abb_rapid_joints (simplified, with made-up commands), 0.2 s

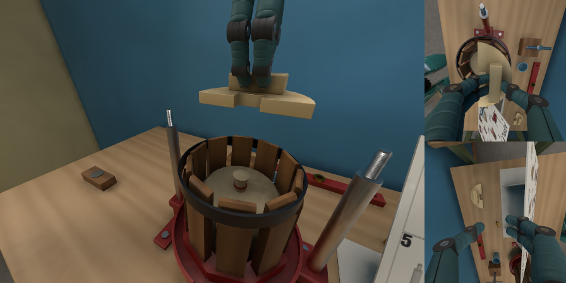R joints 88 124 -84 117 -73 81 44, 282 -514 316, 3 -2 -100, -84 55 -4, 36, tips 0 -27 145, 12 26 146, -12 26 146. L joints 103 27 -66 91 -85 97 57, 406 -57 331, 3 -2 -100, 87 -49 4, 13, tips 0 15 145, 12 -15 146, -12 -16 146. Torso joints 482. Base. Head 0 28. Camera 199 0 345, 88 0 -47, 0 -100 0
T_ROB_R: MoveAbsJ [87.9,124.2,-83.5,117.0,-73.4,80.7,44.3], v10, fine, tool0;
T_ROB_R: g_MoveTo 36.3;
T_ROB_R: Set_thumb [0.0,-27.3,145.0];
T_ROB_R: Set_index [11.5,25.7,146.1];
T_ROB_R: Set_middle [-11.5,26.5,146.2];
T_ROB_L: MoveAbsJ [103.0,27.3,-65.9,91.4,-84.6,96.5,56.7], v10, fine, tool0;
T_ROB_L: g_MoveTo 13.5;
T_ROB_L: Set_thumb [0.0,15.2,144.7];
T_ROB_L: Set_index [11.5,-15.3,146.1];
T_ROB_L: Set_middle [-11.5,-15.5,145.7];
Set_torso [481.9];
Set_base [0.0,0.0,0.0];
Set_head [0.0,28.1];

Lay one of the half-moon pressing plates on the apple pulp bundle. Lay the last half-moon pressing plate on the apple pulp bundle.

T_ROB_R: MoveAbsJ [86.0,121.9,-85.5,115.2,-74.7,77.3,43.8], v50, fine, tool0;
T_ROB_R: Set_thumb [0.0,-27.1,145.0];
T_ROB_R: Set_index [11.5,25.6,146.1];
T_ROB_R: Set_middle [-11.5,26.6,146.1];
T_ROB_L: MoveAbsJ [100.3,28.2,-67.5,92.8,-86.8,94.6,56.6], v60, fine, tool0;
T_ROB_L: g_MoveTo 0.0;
T_ROB_L: Set_thumb [0.0,-12.1,130.5];
T_ROB_L: Set_index [11.5,10.5,133.2];
T_ROB_L: Set_middle [-11.5,10.3,132.8];
Set_base [0.0,-0.3,0.0];
